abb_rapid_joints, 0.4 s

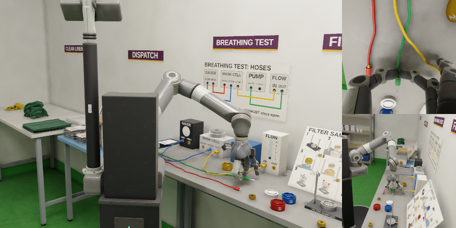R joints 15 57 -77 116 -94 -72 114, 208 -471 29, 0 -7 -100, 81 -58 4, 2, tips 0 -16 158, 30 103 173, 0 10 160, -30 99 174. Torso joints 713. Base. Camera -1254 -210 616, 98 5 -19, 6 -100 1
MoveAbsJ [14.7,56.7,-76.6,116.4,-94.1,-72.5,113.5], vmax, fine, tool0;
g_MoveTo 1.8;
Set_thumb [0.0,-15.5,157.7];
Set_index [30.3,102.7,172.7];
Set_middle [0.0,9.6,159.7];
Set_ring [-30.3,99.0,173.8];
Set_torso [713.2];
Set_base [0.0,0.0,0.0];

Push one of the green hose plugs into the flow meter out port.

MoveAbsJ [10.6,49.9,-88.0,120.8,-97.4,-72.3,100.7], vmax, fine, tool0;
g_MoveTo 0.0;
Set_thumb [0.0,-11.2,155.4];
Set_index [30.3,96.6,175.4];
Set_middle [0.0,1.3,155.7];
Set_ring [-30.3,95.1,175.7];
Set_base [0.2,0.0,0.0];
